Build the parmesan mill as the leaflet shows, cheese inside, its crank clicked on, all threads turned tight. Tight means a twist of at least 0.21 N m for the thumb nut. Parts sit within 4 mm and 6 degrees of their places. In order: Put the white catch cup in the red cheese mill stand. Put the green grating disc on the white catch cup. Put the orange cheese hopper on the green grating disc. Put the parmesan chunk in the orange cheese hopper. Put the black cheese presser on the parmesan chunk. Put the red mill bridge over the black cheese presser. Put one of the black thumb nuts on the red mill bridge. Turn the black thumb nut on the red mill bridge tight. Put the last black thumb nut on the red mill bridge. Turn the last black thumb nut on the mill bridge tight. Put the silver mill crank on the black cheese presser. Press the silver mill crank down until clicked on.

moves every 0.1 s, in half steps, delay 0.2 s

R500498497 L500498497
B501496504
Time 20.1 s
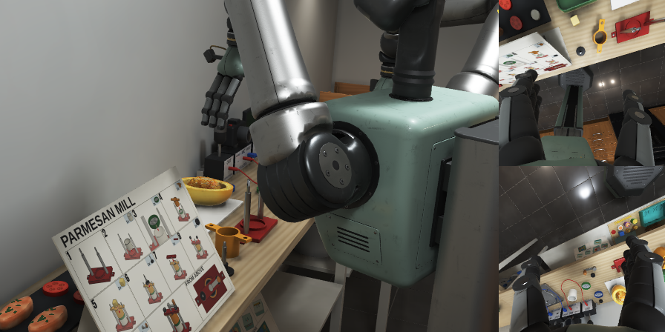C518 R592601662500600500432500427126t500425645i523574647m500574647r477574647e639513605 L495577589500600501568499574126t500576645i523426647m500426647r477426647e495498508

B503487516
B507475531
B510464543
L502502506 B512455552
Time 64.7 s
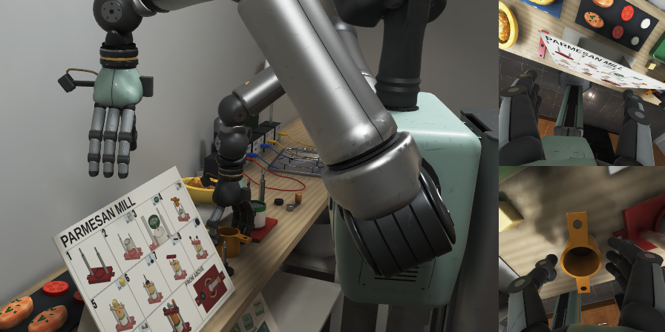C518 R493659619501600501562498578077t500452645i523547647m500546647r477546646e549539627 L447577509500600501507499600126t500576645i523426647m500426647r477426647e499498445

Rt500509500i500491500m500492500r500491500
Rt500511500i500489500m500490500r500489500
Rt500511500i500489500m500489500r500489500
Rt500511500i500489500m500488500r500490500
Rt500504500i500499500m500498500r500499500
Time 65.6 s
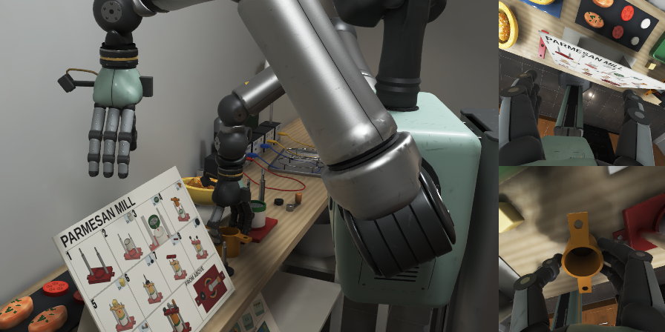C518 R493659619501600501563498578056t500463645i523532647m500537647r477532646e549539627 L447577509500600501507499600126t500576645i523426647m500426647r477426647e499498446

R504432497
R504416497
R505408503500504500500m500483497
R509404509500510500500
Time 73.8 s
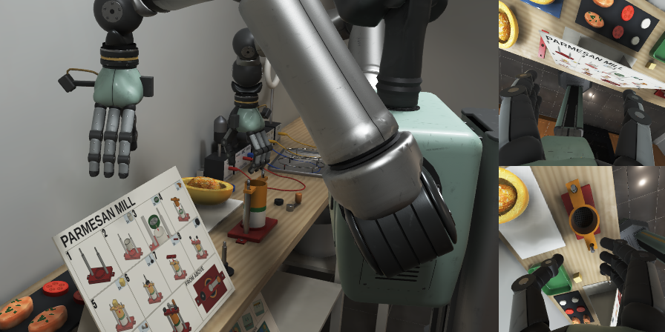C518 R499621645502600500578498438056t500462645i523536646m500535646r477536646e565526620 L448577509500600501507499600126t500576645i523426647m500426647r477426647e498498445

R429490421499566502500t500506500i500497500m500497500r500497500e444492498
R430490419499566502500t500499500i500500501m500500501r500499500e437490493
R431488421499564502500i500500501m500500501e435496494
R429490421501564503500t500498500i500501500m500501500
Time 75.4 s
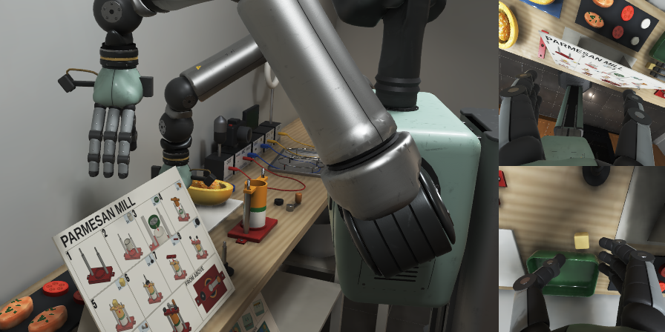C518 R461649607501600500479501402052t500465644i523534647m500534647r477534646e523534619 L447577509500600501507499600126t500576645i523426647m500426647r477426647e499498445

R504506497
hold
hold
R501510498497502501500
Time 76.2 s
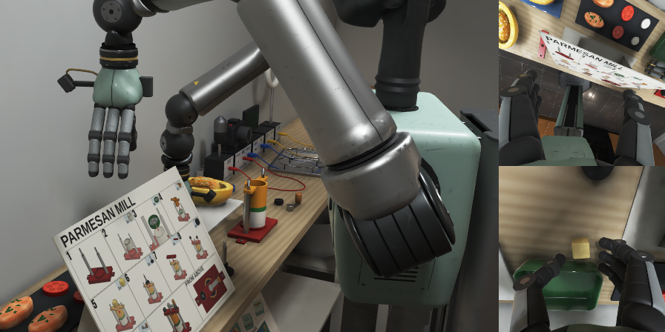C518 R462658607500600498478498402052t500465644i523534647m500534647r477534646e520539620 L447577509500600501507499600126t500576645i523426647m500426647r477426647e499498445

R501518498
R504508497
hold
hold
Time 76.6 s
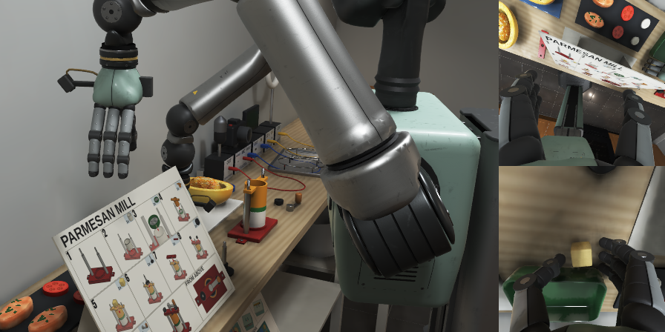C518 R461663607499600497478497402052t500465644i523534647m500534647r477534646e519542620 L447577509500600501507499600126t500576645i523426647m500426647r477426647e499498445

hold
R501498498t500503500i500496500m500496500r500497500
R499496497500498500500t500506500i500493500m500493500r500493500
Rt500510500i500490500m500490500r500490500
Rt500501500i500499500m500499500r500499500
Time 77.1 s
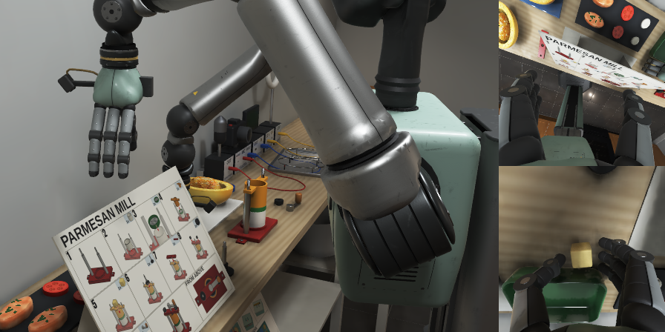C518 R462664607499600497479497402049t500466644i523533647m500533647r477532646e519542620 L447577509500600501507499600126t500576645i523426647m500426647r477426647e499498445

Rt500505499i500498499m500498499r500498499
Rt500501500i500497500m500498500r500498500
Rt500504500i500495500m500495500r500496500
Rt500503501r500496501
Rt500504500i500497500m500497500
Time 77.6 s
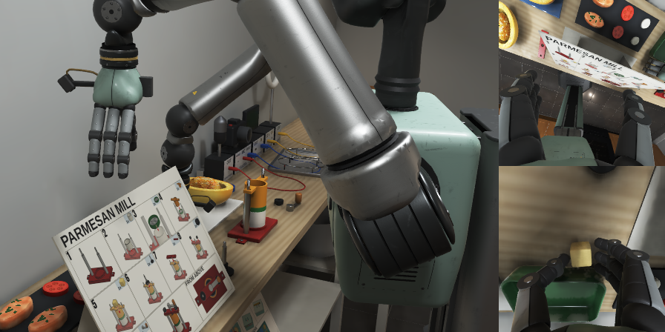C518 R461663607499600497479497402037t500472644i523527646m500527646r477527646e519542620 L447577509500600501507499600126t500576645i523426647m500426647r477426647e499498445

Rt500502500r500499500
Rt500507498i500496499m500496499r500496499
Rt500510497i500494498m500494498r500495498
Ri500495499
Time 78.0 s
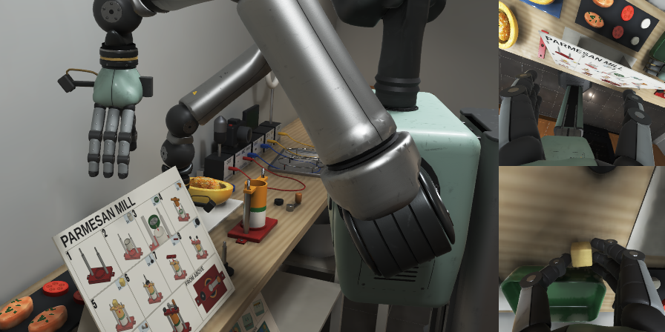C518 R461663607499600497479497402031t500475645i523522646m500523647r477523647e519542620 L447577509500600501507499600126t500576645i523426647m500426647r477426647e499498445

Ri500495499m500493498r500497499
Rt500507498
Rt500506498i500496499
Rt500505499m500493499
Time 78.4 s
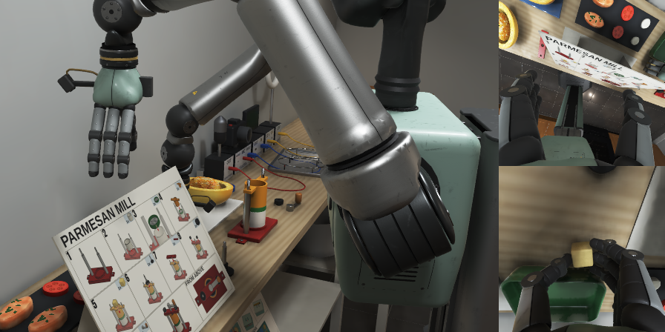C518 R461663607499600497479497402028t500478644i523521646m500523646r477518645e519542620 L447577509500600501507499600126t500576645i523426647m500426647r477426647e499498445

R503496499m500494499r500501501
R503480499t500504499i500497500
R504458497i500498500m500495499
R502434496t500503499m500496499r500501500
R501418498t500502499m500497499r500501500
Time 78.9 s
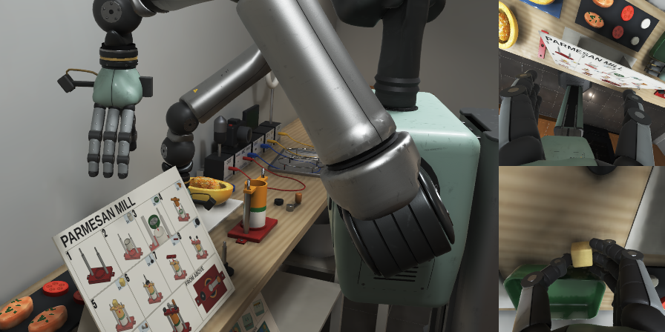C518 R461661607499600497479497402028t500477644i523521646m500523647r477519646e519541620 L447577509500600501507499600126t500576645i523426647m500426647r477426647e499498445

R501412498t500501500i500499500
R504412497
R501412498t500503499m500496499
R501412498t500504499
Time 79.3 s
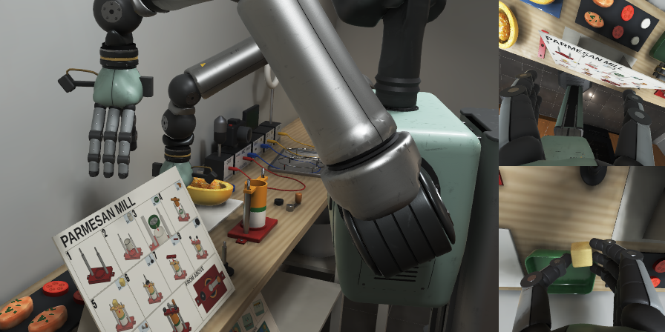C518 R461643607499600497479496402029t500476644i523521647m500523647r477520646e526534620 L447577509500600501507499600126t500576645i523426647m500426647r477426647e499498445

R503414499i500498499
R504414500
R510416507500492500500
R520426518501482498500
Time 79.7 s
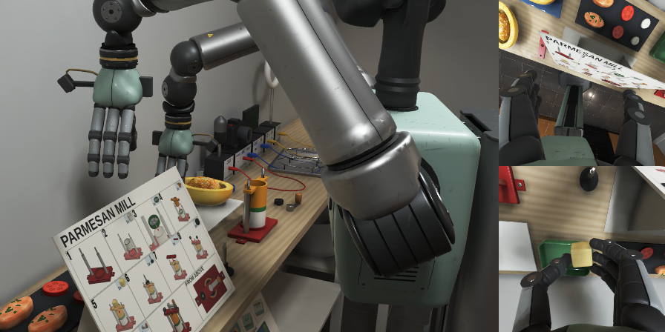C518 R462624607499600497479496402029t500476644i523520646m500522646r477520646e532527618 L447577509500600501507499600126t500576645i523426647m500426647r477426647e499498445

R543456540503466499500
R564490561503448499500
R573506571502440501500e556500508
R575508575502438501500e552482493
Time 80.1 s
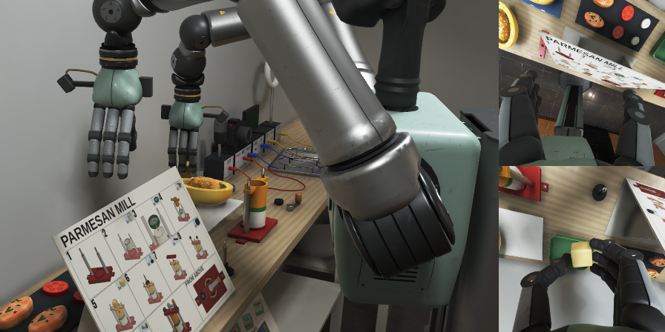C518 R468612613499600497499497400029t500476644i523520646m500522646r477520646e540521616 L447577509500600501507499600126t500576645i523426647m500426647r477426647e499498445

R576506573503438499500e545480488
R575506570503438499500e538486489
R573506571501436498500e537496495
R573506571501438498500e530498496
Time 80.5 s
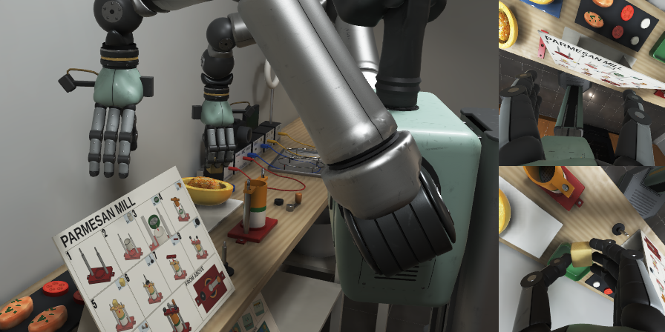C518 R484614630501600497544497410029t500476644i523520646m500522646r477520646e553519616 L447577509500600501507499600126t500576645i523426647m500426647r477426647e498498445

R573508571501438498500
R573510571503440499500
R563522560503448499500
R551536548501456498500
